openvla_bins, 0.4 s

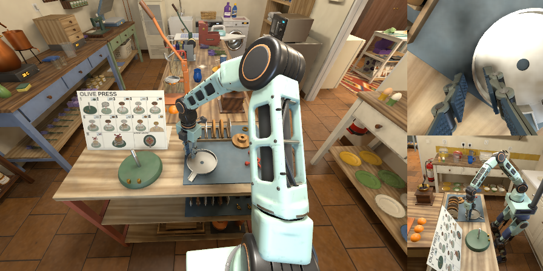R -65 85 802, -1 72 70, 82 41 -41, 28. Base. Camera 656, 0 -72 -70

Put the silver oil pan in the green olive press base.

128 128 128 128 128 128 0 128 128 128
